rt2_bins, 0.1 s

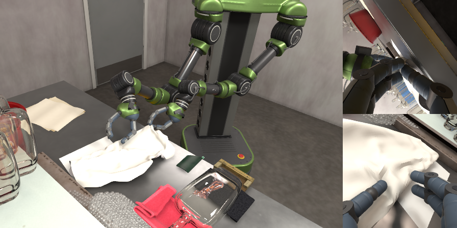R 601 -648 804, 81 -35 -48, -13 -89 43, 34, tips 0 -27 146, 12 24 147, -12 24 147. L 495 -514 790, 39 -89 -24, 49 42 -76, 0, tips 0 9 148, 12 -2 147, -12 -2 147. Camera 1350 -570 1403, -83 13 -55, 11 99 7

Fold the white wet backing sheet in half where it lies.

0 128 127 138 129 129 126 190 128 128 127 128 128 128 128 128 128 128 128 128 128 128 128 255 128 128 128 128 128 128 128 128 128
